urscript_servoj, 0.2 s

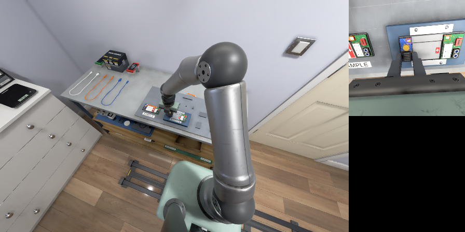R joints -36 37 12 108 -13 36 55, 389 351 49, 0 0 -100, 2 -100 0, 22. Torso joints 490. Base. Camera -3 174 707, 50 18 -85, 34 -94 0
servoj([-0.6229, 0.6431, 0.2107, 1.8920, -0.2226, 0.6265, 0.9516])
rq_move(205)
set_torso([0.490])
set_base([0.000, 0.000, 0.0000])

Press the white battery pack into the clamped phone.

servoj([-0.6227, 0.6411, 0.2112, 1.8928, -0.2220, 0.6274, 0.9515])
rq_move(181)
